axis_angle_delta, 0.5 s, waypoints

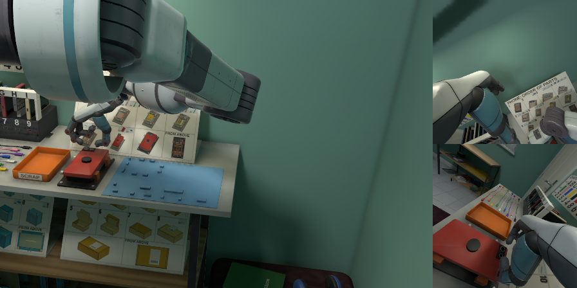R 696 5 52, 0 0 -100, 12 99 0, 21, tips 24 30 133, 25 87 135, 9 54 92. L 726 -4 508, 0 0 -100, -100 0 0, 119, tips 22 14 152, 30 -130 154, 6 -130 154. Camera -634 -375 707, 91 -1 -42, 2 -100 7

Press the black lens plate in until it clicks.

right position: -0.2 0.0 -1.1; rotation: -0.88 -0.48 0.05 0.4; gripper: 2.1; thumb: 0.0 0.0 0.0; index: 0.0 0.0 0.0; middle: 0.0 0.1 0.1
left position: 0.0 0.0 0.0
